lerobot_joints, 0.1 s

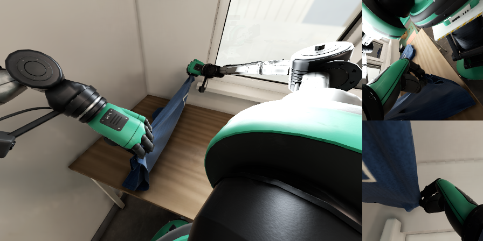R joints 12 105 -31 85 124 7 -65, 539 -680 1060, 53 -63 -57, 85 39 35, 0, tips 14 45 122, 22 58 127, 4 52 124, -13 49 122, -28 51 109. L joints 95 13 -81 101 122 -74 -74, 293 -135 1060, 11 -21 -97, 90 43 1, 1, tips 17 -44 122, 21 -60 126, 4 -60 125, -12 -54 122, -27 -55 109. Torso joints 275. Base. Head -48 38. Camera 99 -65 1337, 47 -58 -66, -74 -67 7
{"right_j1.pos": 12.0, "right_j2.pos": 105.0, "right_j3.pos": -30.8, "right_j4.pos": 84.6, "right_j5.pos": 124.2, "right_j6.pos": 7.4, "right_j7.pos": -65.4, "right_grip.pos": 0, "right_thumb_x.pos": 14.1, "right_thumb_y.pos": 45.3, "right_thumb_z.pos": 122.3, "right_index_x.pos": 21.8, "right_index_y.pos": 58.1, "right_index_z.pos": 126.7, "right_middle_x.pos": 4.4, "right_middle_y.pos": 51.6, "right_middle_z.pos": 124.1, "right_ring_x.pos": -12.7, "right_ring_y.pos": 48.5, "right_ring_z.pos": 121.8, "right_little_x.pos": -27.6, "right_little_y.pos": 50.7, "right_little_z.pos": 109.3, "left_j1.pos": 95.4, "left_j2.pos": 13.5, "left_j3.pos": -80.6, "left_j4.pos": 100.6, "left_j5.pos": 121.5, "left_j6.pos": -74.1, "left_j7.pos": -73.7, "left_grip.pos": 1, "left_thumb_x.pos": 17.2, "left_thumb_y.pos": -43.8, "left_thumb_z.pos": 122.2, "left_index_x.pos": 21.4, "left_index_y.pos": -60.4, "left_index_z.pos": 125.9, "left_middle_x.pos": 4.0, "left_middle_y.pos": -59.5, "left_middle_z.pos": 125.4, "left_ring_x.pos": -12.4, "left_ring_y.pos": -53.5, "left_ring_z.pos": 121.5, "left_little_x.pos": -27.0, "left_little_y.pos": -55.3, "left_little_z.pos": 109.0, "t1.pos": 274.9, "forward.pos": 0.0, "left.pos": 0.0, "turn_left.pos": 0.0, "pan.pos": -47.9, "tilt.pos": 38.0}

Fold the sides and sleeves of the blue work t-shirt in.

{"right_j1.pos": 1.4, "right_j2.pos": 105.7, "right_j3.pos": -21.2, "right_j4.pos": 83.3, "right_j5.pos": 129.0, "right_j6.pos": 8.4, "right_j7.pos": -68.2, "right_grip.pos": 0, "right_thumb_x.pos": 16.5, "right_thumb_y.pos": 53.5, "right_thumb_z.pos": 119.0, "right_index_x.pos": 20.4, "right_index_y.pos": 46.2, "right_index_z.pos": 122.5, "right_middle_x.pos": 3.9, "right_middle_y.pos": 51.7, "right_middle_z.pos": 123.4, "right_ring_x.pos": -12.7, "right_ring_y.pos": 48.5, "right_ring_z.pos": 121.8, "right_little_x.pos": -27.5, "right_little_y.pos": 50.7, "right_little_z.pos": 109.4, "left_j1.pos": 95.1, "left_j2.pos": 14.2, "left_j3.pos": -80.1, "left_j4.pos": 98.9, "left_j5.pos": 121.8, "left_j6.pos": -75.8, "left_j7.pos": -75.7, "left_grip.pos": 0, "left_thumb_x.pos": 19.0, "left_thumb_y.pos": -66.4, "left_thumb_z.pos": 110.8, "left_index_x.pos": 19.8, "left_index_y.pos": -41.4, "left_index_z.pos": 118.5, "left_middle_x.pos": 4.5, "left_middle_y.pos": -51.0, "left_middle_z.pos": 122.1, "left_ring_x.pos": -12.4, "left_ring_y.pos": -52.9, "left_ring_z.pos": 121.3, "left_little_x.pos": -27.0, "left_little_y.pos": -55.2, "left_little_z.pos": 109.0, "t1.pos": 274.9, "forward.pos": -13.0, "left.pos": -6.0, "turn_left.pos": 0.0, "pan.pos": -47.8, "tilt.pos": 38.0}
